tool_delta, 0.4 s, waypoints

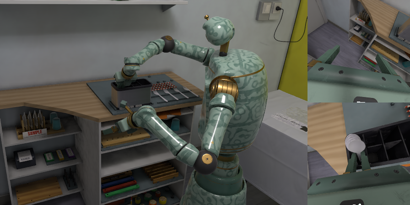R -136 641 1570, -30 79 53, 88 1 48, 15. L -124 690 1207, -64 57 52, 62 -1 78, 110. Base. Camera 782, 3 42 91, 100 -7 0

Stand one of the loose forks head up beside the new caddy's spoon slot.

R500506465500498500500 L500500500 B500500500
